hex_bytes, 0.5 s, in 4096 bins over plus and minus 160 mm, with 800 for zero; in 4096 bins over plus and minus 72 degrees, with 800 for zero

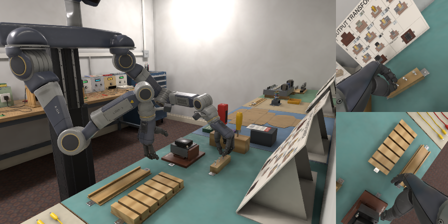R -36 357 829, 43 71 56, -43 71 -56, 88, tips 15 -5 124, 24 98 125, 6 99 126, -10 41 66, -21 39 59. L 233 418 886, 0 100 0, -79 0 61, 1, tips 15 -39 125, 24 -54 126, 7 -55 126, -10 -40 65, -21 -39 58. Base. Camera 479, 0 25 97, 100 2 0

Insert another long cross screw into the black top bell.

80080080080080080015580080080080080080080080080080080080080080080080585C469800800800FFF8008008008008008008008008008007FA7F47FF7FF7F3800800800
